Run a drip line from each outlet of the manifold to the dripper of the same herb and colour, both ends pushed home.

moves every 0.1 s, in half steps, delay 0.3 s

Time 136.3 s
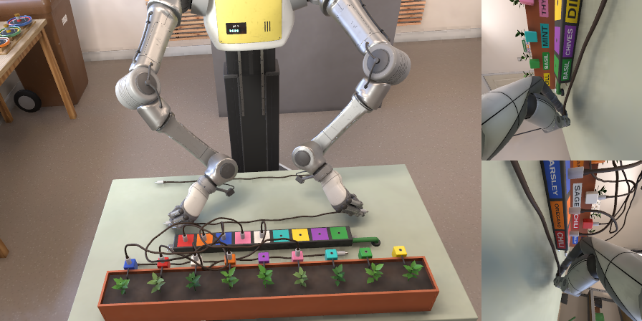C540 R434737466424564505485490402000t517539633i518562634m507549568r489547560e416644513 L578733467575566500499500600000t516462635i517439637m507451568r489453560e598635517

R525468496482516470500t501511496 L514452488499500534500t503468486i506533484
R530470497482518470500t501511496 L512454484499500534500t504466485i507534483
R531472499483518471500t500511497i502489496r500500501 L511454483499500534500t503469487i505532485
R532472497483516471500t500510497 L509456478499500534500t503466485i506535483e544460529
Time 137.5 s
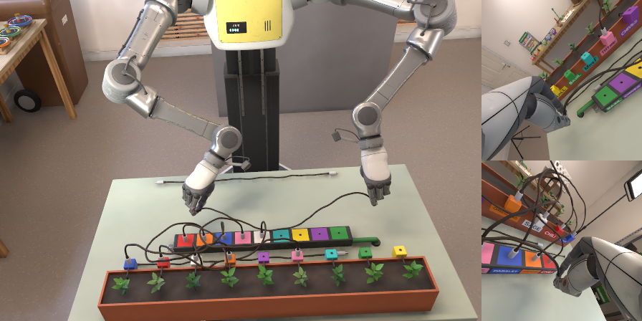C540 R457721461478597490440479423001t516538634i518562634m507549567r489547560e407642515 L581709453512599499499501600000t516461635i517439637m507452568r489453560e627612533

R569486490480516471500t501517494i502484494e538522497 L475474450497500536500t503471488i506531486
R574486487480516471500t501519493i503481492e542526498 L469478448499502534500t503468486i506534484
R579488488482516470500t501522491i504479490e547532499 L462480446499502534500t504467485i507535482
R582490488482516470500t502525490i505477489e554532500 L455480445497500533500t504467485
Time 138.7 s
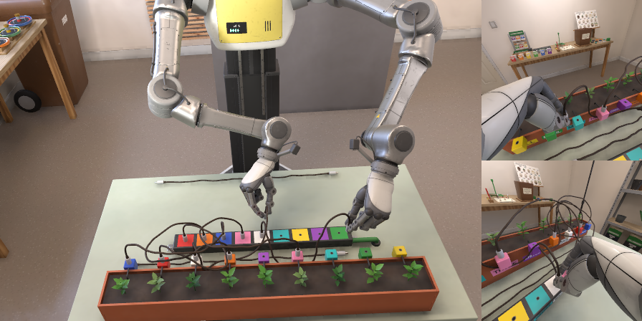C540 R509717450521589460414497449000t517539633i517561634m507549567r489547560e440655515 L554699419454589497499502600000t516462635i517440637m507452568r489453560e609614518

R505534494t502526489 L483534501t502472489i505528487
R499520499t502525489 L490520505t501481494i503520493
Rt501523491i504478490 L497506506499498499500t501482494i503519493
Rt500515495i503485494r500500499 Lt501482494
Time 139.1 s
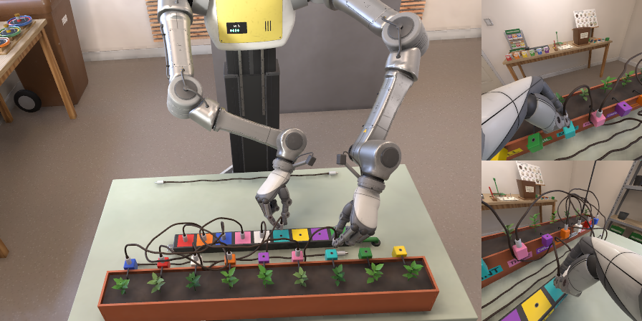C540 R516725447521589459414497449000t517539633i517561634m507549567r489547560e450658517 L548707416454589498499502600000t516462635i517440637m507452568r489453560e602621515

Rt499509497i501490496 Lt501481494
Rt499510497 Lt501481494
Rt499510497 Lt501481494
Rt499511497 Lt501481494
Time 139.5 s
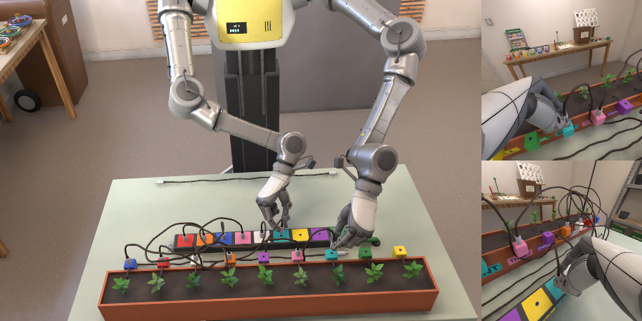C540 R516726447521589459414497449001t516538634i518561634m507549567r489547560e450659517 L548708416454589497498503600001t516463635i517440637m507452568r489453560e602623516

R496498502t500511497 L495498509t501481494
Rt500511497r500500501 Lt501481494
Rt500511496 Lt501481494
R497498503t499511496 Lt501481494
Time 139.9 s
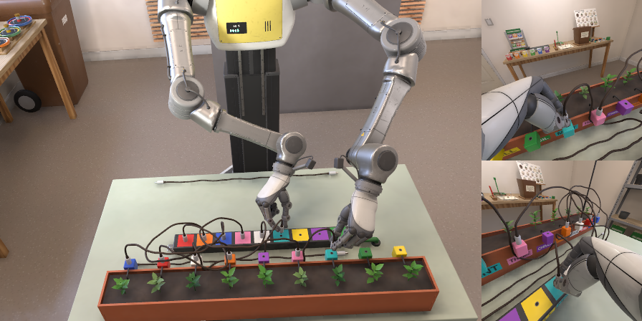C540 R515726447521589459414497449002t516537634i517561634m507549567r489547559e450659517 L548708416454589497498503600001t516463636i517440637m507452568r489453560e602623516

Rt499511496 Lt501481494
Rt499511497 L496498504t501481494
R499502504494500497500t499511497 L496500504t501481494
R498508509488500492500t499511497 L497506503501500501500t501481494
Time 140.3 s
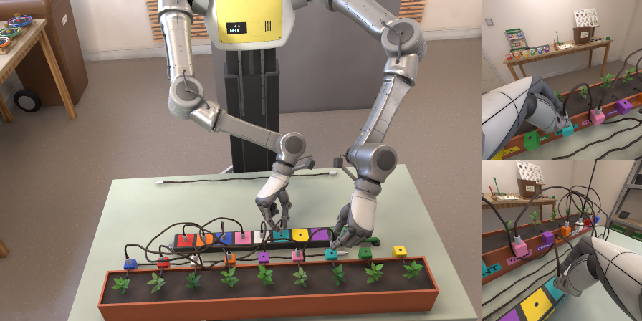C540 R515726447521589459414497449002t516537634i517561634m507549567r489547560e450659517 L548708417454589497498502600001t516463636i517440637m507452568r489453560e603624516

R498512509488500492500t499511496e491530519 L497510503t501481494
R496510504t499511496e501530520 L496510504t501481494
R497510503t499511496i502489496 L497512506t501481494
R499508501t499511497 L499510504t501481494
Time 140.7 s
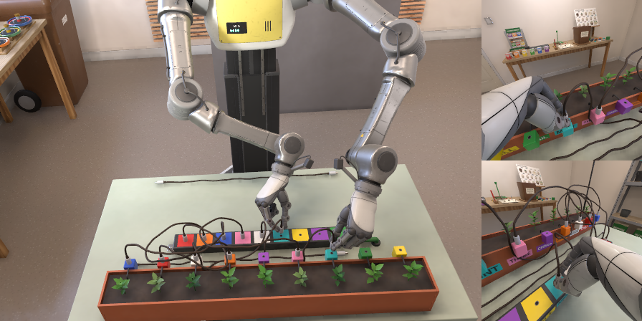C540 R515727447524586455414498449002t516537634i517561634m507549567r489547560e448662519 L548710416454589498498502600001t516463636i517440637m507452568r489453560e601624515

R499510501t499511497 L497508506t501481494
R499508501t499511497 L497506506t501481494
Rt499511497 L497504506t501481494
Rt499514496i502486495 Lt501481494
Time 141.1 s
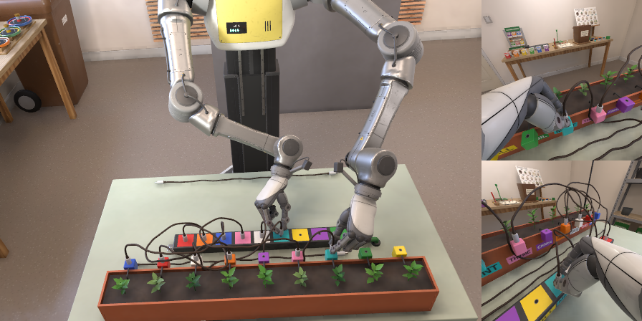C540 R515730447525585454414498449002t516537634i518561634m507549567r489547560e449665521 L548712416454589498499502600001t516463636i517440637m507452568r489453560e600625515

R497502500t500517494i503483493 Lt501479493i504521492
Rt500520492i503481491 Lt501475491i504524490
Rt500524491i504478490 Lt502472489i503527488
Rt501526489i505475488 Lt503469487i501529486
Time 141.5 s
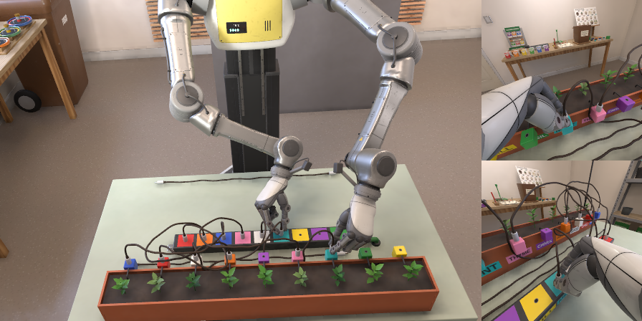C540 R515730447525585454414498449001t516538634i518561634m507549567r489547560e449665521 L548712416454589498498502600001t516463635i519440637m507452568r489453560e600626515

Rt501526489 Lt503466486i503532484
Rt501526489 Lt504466485i505534483
Rt501526490 Lt504466485
Rt501527488i505474486 Lt504464484i507536482
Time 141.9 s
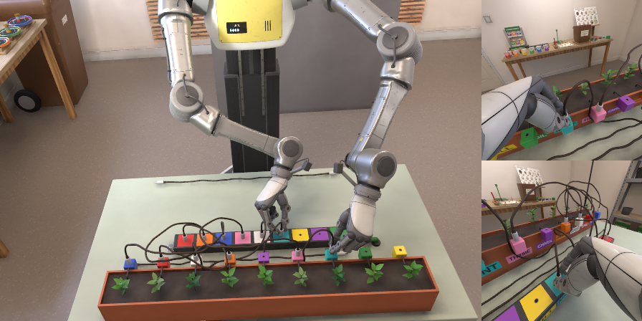C540 R515730447525585454414498449000t517538634i518561634m507549567r489547560e449665521 L548713416454589498498502600000t516462635i518440637m507452568r489453560e600626515

R499504501t501529487i505472485 L499502504t504462483i507537481
Rt501529487 L499504504t504462482i507537480
R497508500t502529487i505472485 L497508506t504462483
R497512500t501529487 L496510504t504462483i507538480
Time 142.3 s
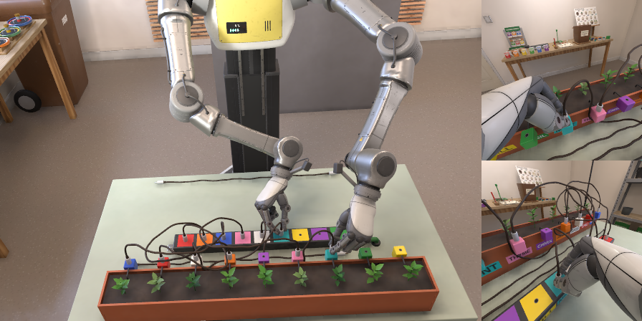C540 R515730447525585454414498449000t517538633i518560634m507549567r489547560e449665521 L548713416454589498498502600000t516462635i517440637m507452568r489453560e600626515

R497514500t501529487 L496512504t504462482
R497516500t501529487 L496516504t504462482i507537480
R499518499t501529487 L496518504t504462482
R497516500t501529487 L497520506t504462483
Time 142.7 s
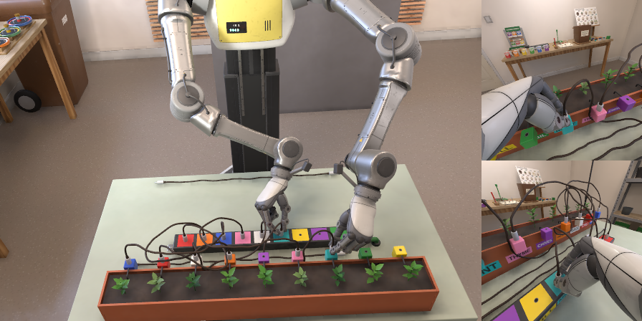C540 R515731447525585454414497449000t517539633i518560634m507549567r489547560e450665521 L548713416453588497498502600000t516462635i518440637m507452568r489453560e599627515

R499516501t501529487 Lt504462483
Rt501529487 L497514503t504463483
Rt503530487i505474487 Lt504463483
Rt503530487 Lt504463483
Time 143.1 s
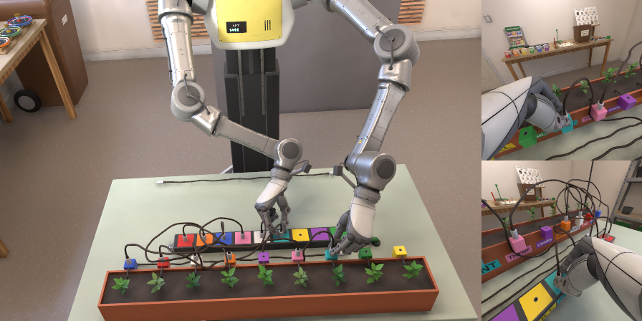C540 R515732447525585453414497449000t517539633i518561634m507549567r489547560e450666522 L548715416453588497498502600000t516461635i518440637m507452568r489453560e599628515

R497514500t503530487 L497512503t504463483
R497510500t503530487 L497506503t504463483
R497506500t502523491i503479491 L497502503t503471488i505529486
Rt501508498i501493498 L497500503t501490497i502511497
R499504499t500499500i498500500 Lt500501500i500499500
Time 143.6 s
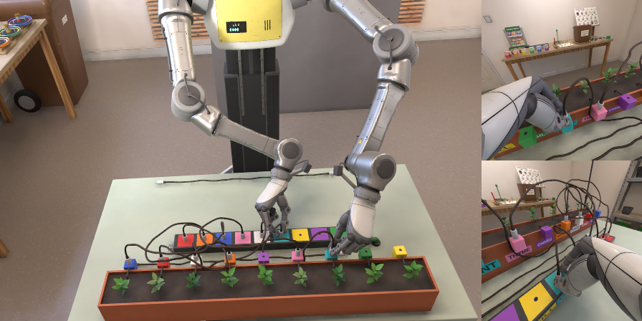C540 R515732447525585453414497449000t517539633i518561634m507549567r489547560e450666522 L548715416453588497498502600000t516462635i518440637m507452568r489453560e598627515

R497500500 L497498506
R497496503i498500499 L497494506i499499500
R493484510t500500499i499501499 L505484507t500499500i499498500
R488470519501498501500t500500499i499502499 L515470508499500499500t500501499i500496499
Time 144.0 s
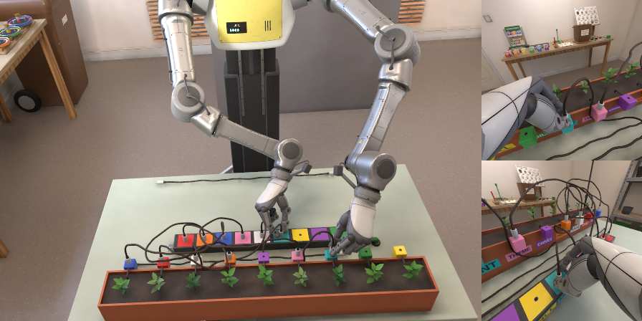C540 R515732447525585454414498449003t516537634i519563635m507549567r489547560e450666522 L548714416454589498498502600003t516465636i518439637m507452568r489453560e599627515

R480450531503494506500e461480483 L530450509497500497500t500504499i499490499m500501504r500501503
R472438539506490511500t499498501i499502501m500500502r500499503e451482485 L542438511498500496500t501497499i500499498m500501506r500502505
R458434543511484518500t499497501i499502501m500497505r500498506 L546444512497500494500t500498499i499499499m500501504r500503507
R442440542514480523500i499502501m500499505r500497507 L544462514498498493500t500501500i499500500m500500507r500502507
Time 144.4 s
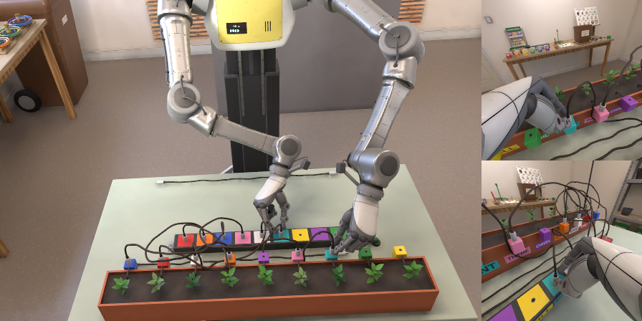C540 R513727450524586455415497447004t516536633i518564634m507549567r489547560e445664520 L551709416454589497498503600005t516466635i517436636m507452569r489454561e603623516

R425452540515478528500m499499508r500498506 L542488514498498493500t500502500m500500506r500501505
R412464536515478528500i500501501r500499505e417458487 L537504512497500494500t500501500i500499500m500500505r500500503
R405470535517476526500m499501504e413454491 L535518515497500494500t500499500r500500502
R403472536518476527500m500500502e415452495 L536520514498500496500m500500502
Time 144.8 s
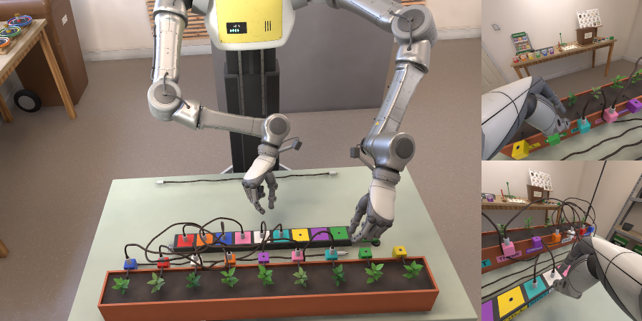C540 R502715459516592465424489436007t516534634i517567635m507547573r489544568e430659517 L561701418459591495497504600006t516466634i517434636m507453577r489457569e610616520

R403472536517476529500m500500502e418452501 L537522515498498496500
R401472534517478529500i499500500m500500502e422448502 L536520514497498494500
R401474537517478529500m500500502e421446506 L537522515
R403478536518476527500t500499501e424446512 L536520514498500496500
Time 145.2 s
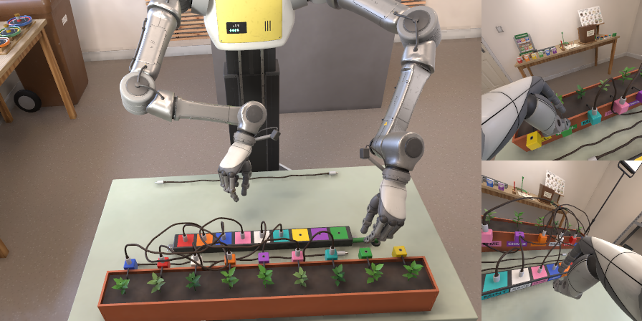C540 R482710467503597477438484423008t516534634i517568636m507547578r489543571e412650517 L569705420462592493497506600005t516465634i517434635m507453580r489457571e614619523

R401484537518476527500m500500501e427446517 L537520512497500494500
R401488537517478529500e429448522 L536518514497498494500
R400494538517478529500e433452526 L537520515498498496500
R401496537517476529500e435454530 L539516514498498496500
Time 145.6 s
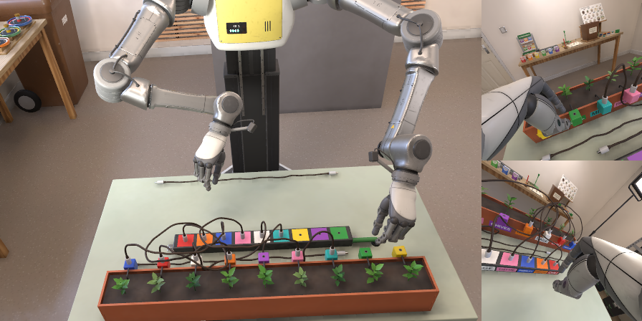C540 R462705474486598488455483412009t516533634i516568636m507547580r489543571e395639519 L578710422465593492497508600005t516465634i517434635m507453580r489457571e618623526

R401500537517476526500e436454534 L539516514497500494500
R401500537517478526500e439454537 L537516512497500494500
R401500540515478528500e445458539 L536518514497498494500
R405502538515478528500e452460538 L535518513497498494500
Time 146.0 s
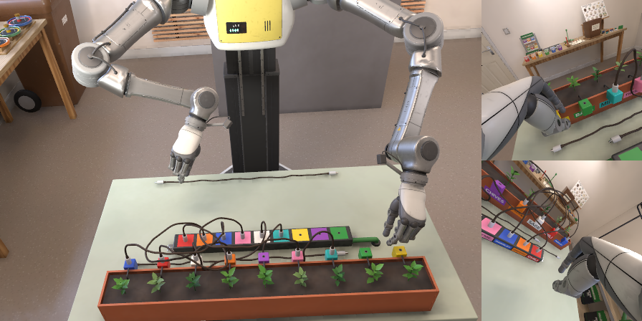C540 R441705482468595495474486404009t516533635i516568636m507547580r489543571e381629526 L586714424468594490496509600005t516465634i517434635m507453580r489457571e621626530

R417514532517478526500 L533528514497498494500
R433524526515480525500 L529538510498500496500
R458530516512484519500 L519540506498500496500i499497501
R478528509509490514500 L507534504498500496500i499496501
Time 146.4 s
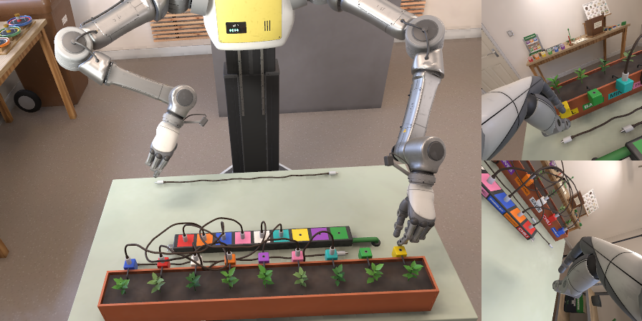C540 R421705490451587499492494400009t516533635i516568636m507547580r489543571e371621534 L594718426472595488496511599004t516465634i517437635m507453580r489457571e623631533

R493518505505494507500 L500518503
L500504503
Li500501500
R499498504
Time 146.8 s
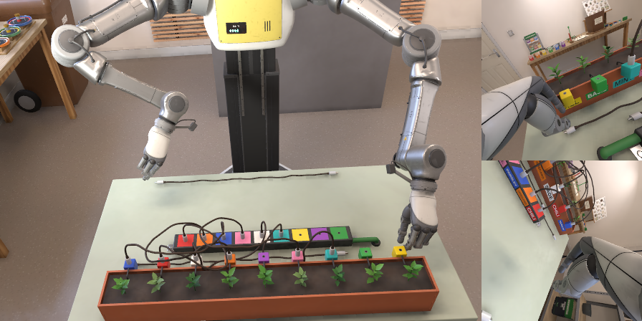C540 R415711492442582500501500400009t516533635i516568636m507547580r489543571e369622536 L596726426474596487496512599006t516465635i517434636m507453580r489457571e622637534

hold
hold
R501500501 L500498503i500499500
L501498501
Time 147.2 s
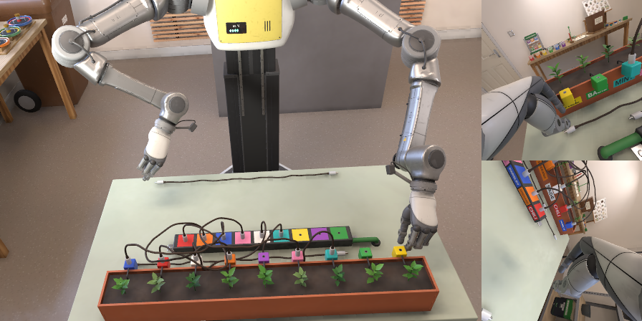C540 R415711492442582499501500400009t516533635i516568636m507547580r489543571e369622536 L596726427474596487496512599005t516465634i517434636m507453580r489457571e622637534

hold
hold
hold
L500530503
L503560503
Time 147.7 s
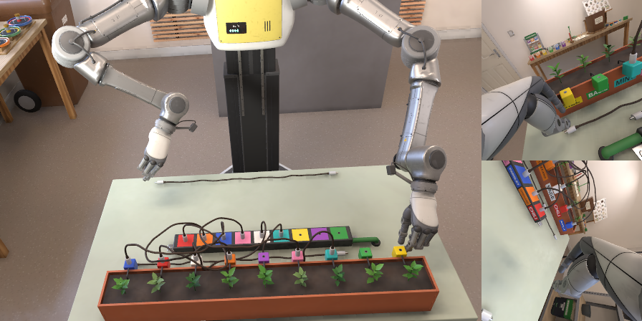C540 R415711492442582499501500400009t516533635i516568636m507547580r489543571e369623536 L597726426474596487496512599005t516465634i517434636m507453580r489457571e622637534

L500564503
R500498500 L501544501
L500530503
L499524504
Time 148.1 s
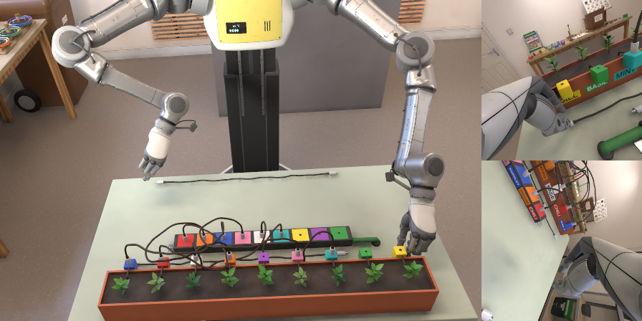C540 R415711492442582499501500400009t516533635i516568636m507547580r489543571e369623536 L597735426474596488496512599005t516465634i517434636m507453580r489457571e617644533

L499516504
L499510504
hold
hold
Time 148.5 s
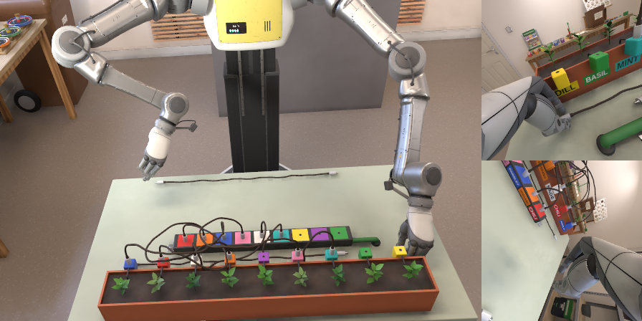C540 R415711492442582499501500400009t516533635i516568636m507547580r489543571e369622536 L597740426474596487496512599005t516465634i517434636m507453580r489457571e614648532

L499506501t500498500i500504500
Lt501496500i501506500
Li501506500
Lt501496500i501506500
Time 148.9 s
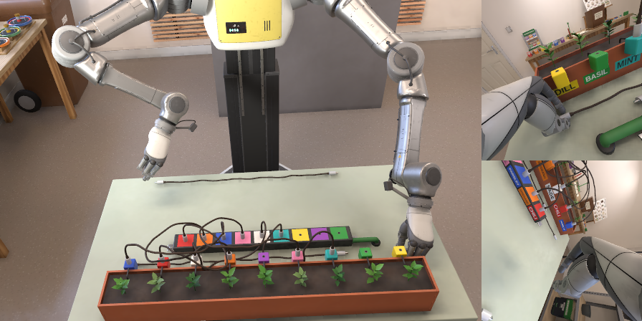C540 R415711492442582499501500400009t516533635i516568636m507547580r489543571e370623536 L597740426474596487496512599004t516464634i517434636m507453580r489457571e613648532

Lt500497499i500504498
Lt501493498i501508497m500500498r500500498
Lt501489496i502511495m500500496r500500497
Lt501492498i501506498r500500497
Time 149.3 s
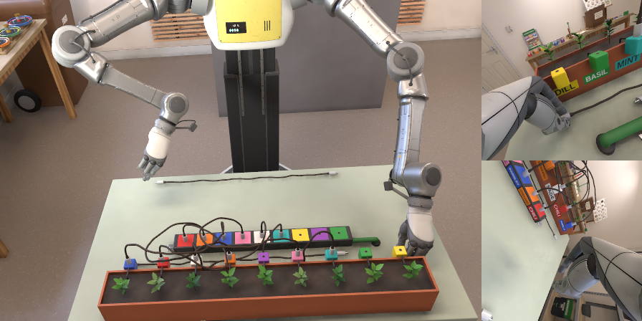C540 R415711492442582499501500400009t516533635i516568636m507547580r489543571e370623536 L597740426474596487496512599001t516463635i517439636m507453580r489457571e613648532

Lt501493498m500500497r500500497
Lt501493498m500500497r500500497
Lt501493498m500500497r500499497
hold
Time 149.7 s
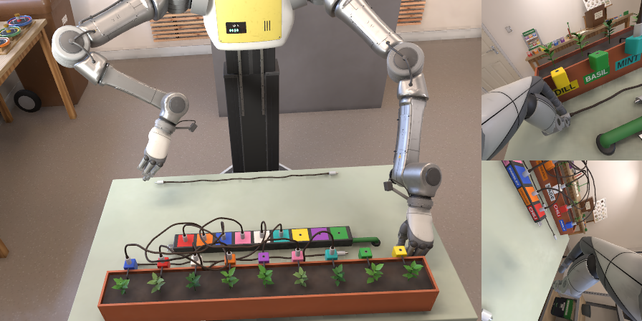C540 R415711492442582499501500400009t516533635i516568636m507547580r489543571e370623536 L597740426474596487496512599000t516462634i517440635m507453576r489457568e613648532

hold
L508506512501502499500
L519506520
L531506528503502494500
L534506534504502490500
